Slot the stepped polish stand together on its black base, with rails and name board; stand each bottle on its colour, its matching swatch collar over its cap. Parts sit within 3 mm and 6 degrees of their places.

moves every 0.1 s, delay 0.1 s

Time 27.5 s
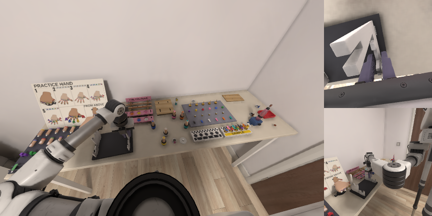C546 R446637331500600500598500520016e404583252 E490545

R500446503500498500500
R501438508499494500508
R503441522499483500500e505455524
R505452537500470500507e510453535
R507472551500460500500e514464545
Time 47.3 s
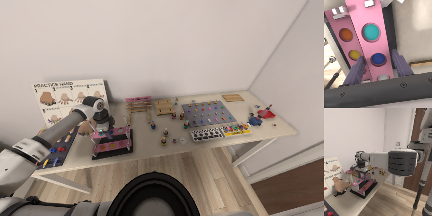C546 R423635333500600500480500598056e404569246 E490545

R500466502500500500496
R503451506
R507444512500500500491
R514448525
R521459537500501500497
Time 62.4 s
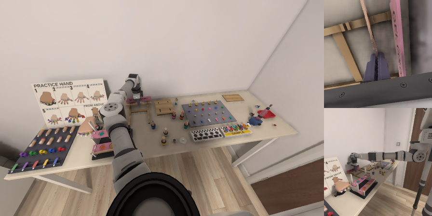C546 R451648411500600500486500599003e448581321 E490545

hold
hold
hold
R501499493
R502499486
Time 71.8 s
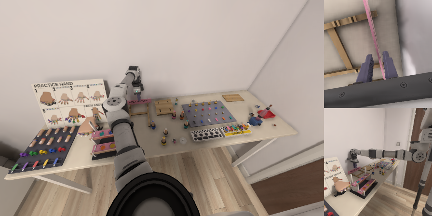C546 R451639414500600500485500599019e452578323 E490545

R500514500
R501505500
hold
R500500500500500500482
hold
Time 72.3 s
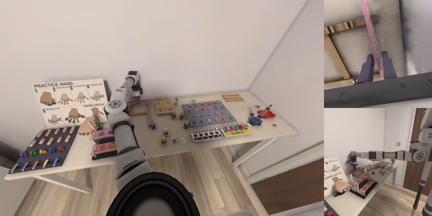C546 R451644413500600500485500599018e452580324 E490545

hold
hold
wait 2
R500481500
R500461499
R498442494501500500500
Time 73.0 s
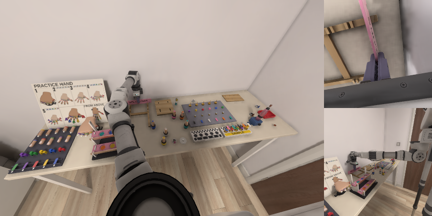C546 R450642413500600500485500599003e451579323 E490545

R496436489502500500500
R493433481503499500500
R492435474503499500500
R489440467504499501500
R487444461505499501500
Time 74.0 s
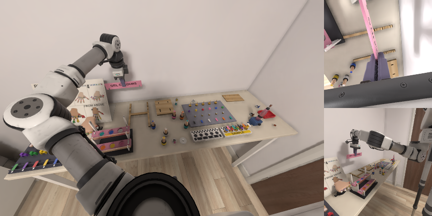C546 R441584383497599515484484597003e421548289 E490545

R482464444507499501500
R480479441508498500500
R481496440508498501500
R484524450506499501500
R488548464504500500500
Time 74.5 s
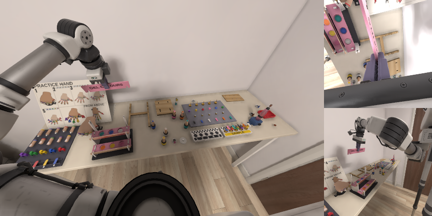C546 R431571353494596529482470594003e409545256 E490545

R493563479503500499500
R497564488
R500555495
R501542498
R500523500
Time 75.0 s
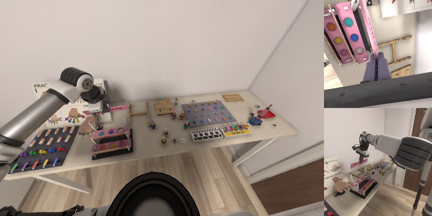C546 R428601342494594533481466592003e404564239 E490545

hold
R500500500
hold
R499500500
R494500499
R488501497
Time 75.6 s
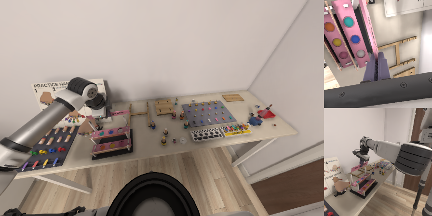C546 R428605342494594533481466592003e404565238 E490545

R485501496
R486502496
R492503498
R497504500500500501500
R500504500
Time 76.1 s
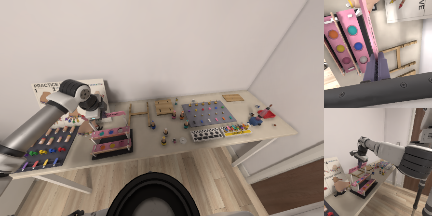C546 R422606341494594533481466592003e404567235 E490545

R500505500
R500505499
R500504500
hold
R500502500
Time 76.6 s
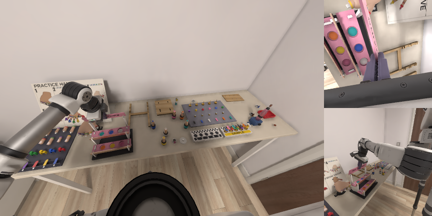C546 R421608341492594533482466592003e404567235 E490545

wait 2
R500500500499500501500
R500498500499500503500
hold
R501499500500500502500
hold
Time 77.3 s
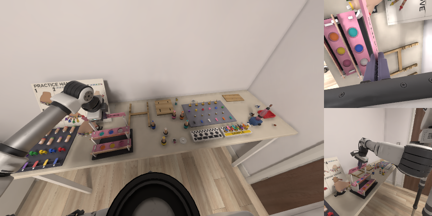C546 R422607341490594533483466592003e404566236 E490545

hold
R500501500500500498500
R499501500501500496500
R499502500
R500503500500500499500
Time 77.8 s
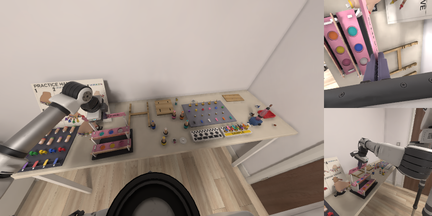C546 R422607341493594534482465592003e404567235 E490545

hold
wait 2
R500500500500500500500
R500498500499501502500
hold
hold
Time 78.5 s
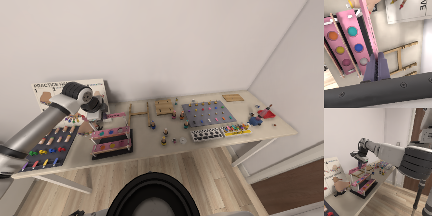C546 R422607341492594533482466592003e404567235 E490545

R499499500
hold
R499500500501500498500
R500501500501500496500
R500503500
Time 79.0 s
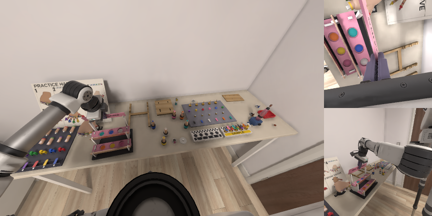C546 R421607341492594533483466592003e404567235 E490545

R500504500
R500504500500500499500
R500503500
hold
hold
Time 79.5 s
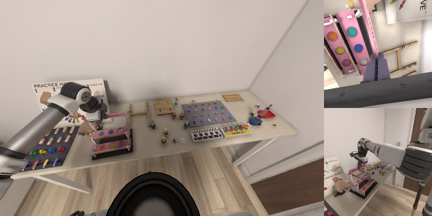C546 R421608341493594534482465592003e404568235 E490545

R501500500499500500500
R501499500499500502500
R500498500
R500498500
R501499500
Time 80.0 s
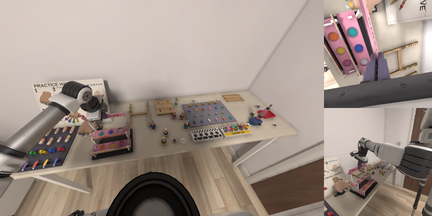C546 R421607341492594533483466592003e404567235 E490545

hold
R500501500501500498500
R500501500501500496500
R499502500
R500503500
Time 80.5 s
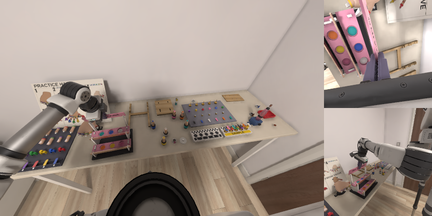C546 R422607341495594534482466592003e404568235 E490545

R500503500
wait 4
R500501500
hold
hold
hold
R500503500
R500505500
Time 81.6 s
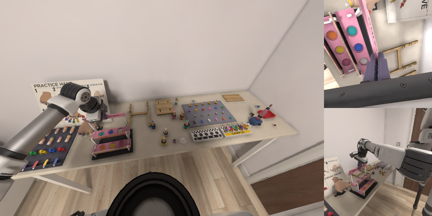C546 R421608341495594534482466592003e404568235 E490545

R500506500
R500506500
R500505499
hold
R501502498
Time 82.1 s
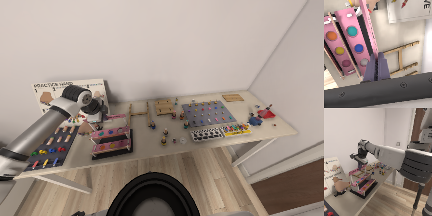C546 R421610341494594534482465592003e404569234 E490545

R501502498498500498500
R500502499492500497500
R499502500485500496500
R500503501481500496500
R500503501482500496500
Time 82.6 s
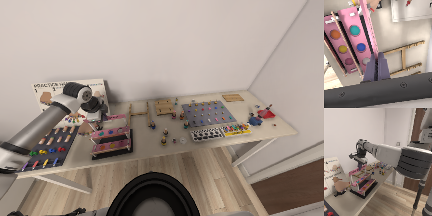C546 R421611341498598521481479596003e404565243 E490545

R500503501486499497500
R499504501491499499500
R499504501494499500500
R499504501495500501500
hold
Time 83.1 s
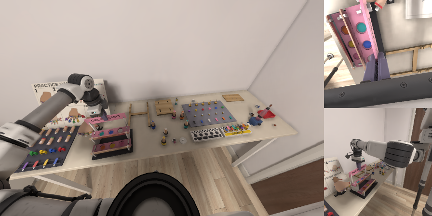C546 R422611341503600504481497598003e404563251 E490545

hold
R499502500499499502500
hold
hold
R499501501500500499500
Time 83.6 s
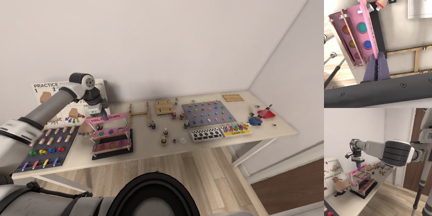C546 R422612341503600501481500598003e405562253 E490545

R499500501501500497500
hold
hold
R500499500
R499499500500499499500
R500500500500499501500
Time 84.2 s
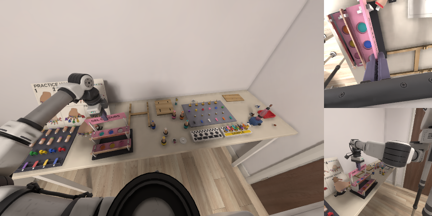C546 R421612341505600501481500598003e405563252 E490545

R500500500500499503500
R500502500
R500504500499500502500
hold
hold
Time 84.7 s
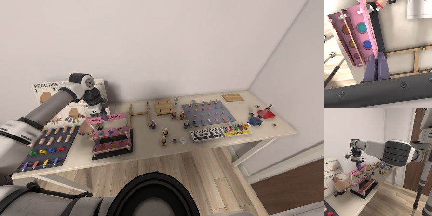C546 R421612341504600501480500598003e405563253 E490545

hold
R499502500500500500500
R499500500500500498500
R500499500500500498500
R500499500
hold
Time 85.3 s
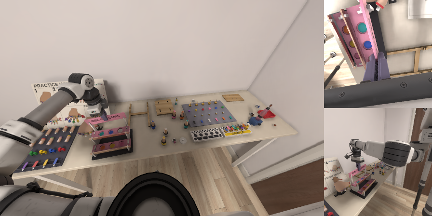C546 R421612341504600501480500598003e405563252 E490545

hold
R500499500500500500500
R500500500500500502500
R500502500500500503500
R500504500
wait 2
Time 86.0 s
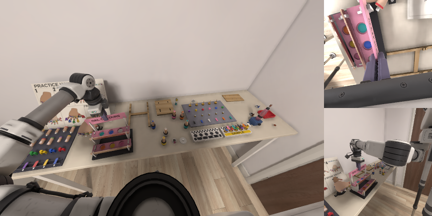C546 R421612341503600501480499598003e405562253 E490545

hold
R500501500499500500500
R500500500500500498500
R500499500
hold
R500499500
hold
R500499500500500501500
R500500500499500503500
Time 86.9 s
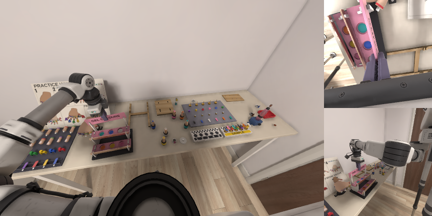C546 R421612341504600501481500598003e405563252 E490545

R500502500
R500504500
hold
hold
hold
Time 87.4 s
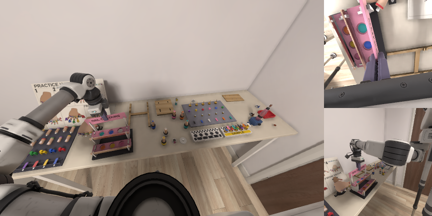C546 R421612341503600501481500598003e405562253 E490545

R500502500500500500500
R500500500501500498500
R500499500
R500499500500500498500
hold
hold
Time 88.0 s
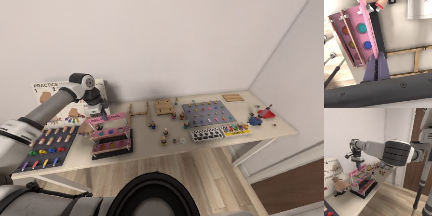C546 R421612341503600501481500598003e405562252 E490545

R500499500500500501500
R500500500500500503500
R500502500
R500504500
hold
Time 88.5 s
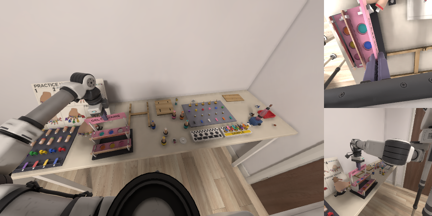C546 R421612341501600501481500598003e405562253 E490545

hold
hold
R500498500498500505500
R500493500500499508500
R500492500508499508500
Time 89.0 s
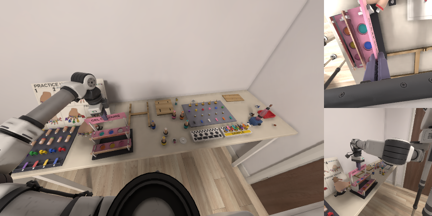C546 R421611341499600500481500598003e405561253 E490545

R500494500518500506500
R500497500523500504500e496518457
R500499500523500504500
R500502501517501502500
R501505500
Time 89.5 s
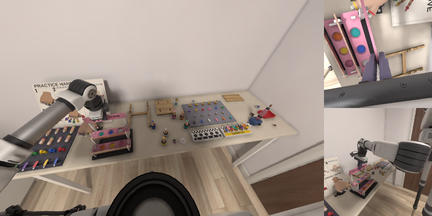C546 R421609341488595528481470594008e404564240 E490545

R501506500
R501506499502500499500
R500506497
R500506497501500499500
R500507498494499497500
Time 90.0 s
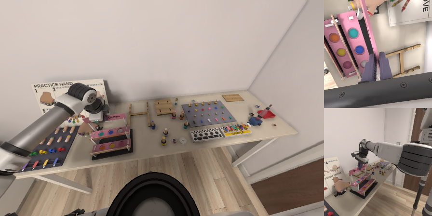C546 R421610340487594531482467593008e404565236 E490545

R500507499486499495500
R500508501482499495500
R499508502483499496500
R499508503487499497500
R499508502492499499500
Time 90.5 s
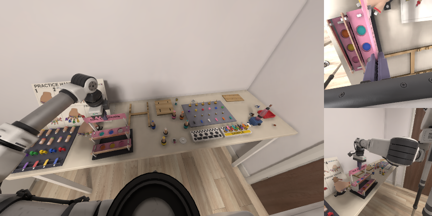C546 R421610341494600508481492598003e405561248 E490545

R499507501494499500500
R499506501495499501500
R499505501
hold
hold
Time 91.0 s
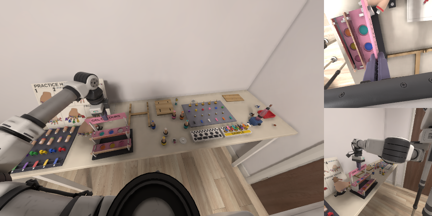C546 R421612341496600500481499598003e405560254 E490545

R499502500500500499500
R499501500500500497500
hold
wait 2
R500500501
R500500501500499501500
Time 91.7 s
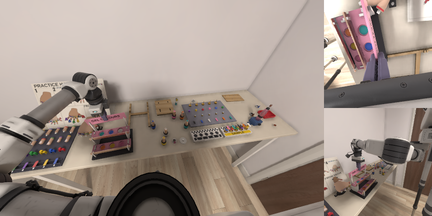C546 R421612341498600500481500598003e405561253 E490545

R501501501500499503500
R501503500
R500505500499500502500
hold
hold
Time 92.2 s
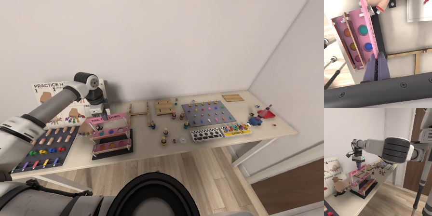C546 R421612341496600500481500598003e405560254 E490545

R499503500500500499500
R499501500500500497500
R500500500
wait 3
R500500500500500500500
R501501500500500502500
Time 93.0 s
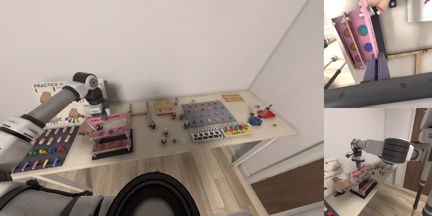C546 R421612341498600499481500598003e405560254 E490545

R501502500
R500504500500499502500
hold
hold
R499503500500500499500
R500501500500500497500
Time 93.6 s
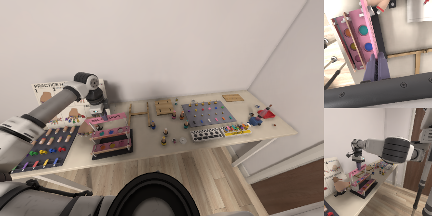C546 R421612341496600500480500598003e405560254 E490545

R500500501
hold
R502499501
hold
R502500501500500501500
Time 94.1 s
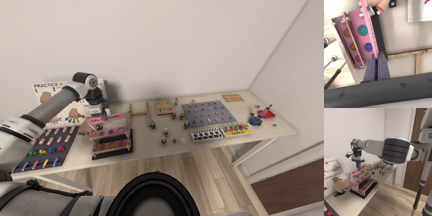C546 R421612341498600499481500598003e405560254 E490545

R502501501500500502500
R502503501500500502500
R501505500
hold
hold
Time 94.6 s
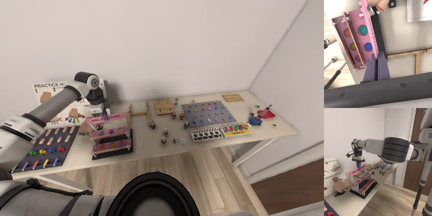C546 R421612341496600500481500598003e405560254 E490545

hold
R500503501500499499500
R499501501500499497500
hold
R500500500501500498500
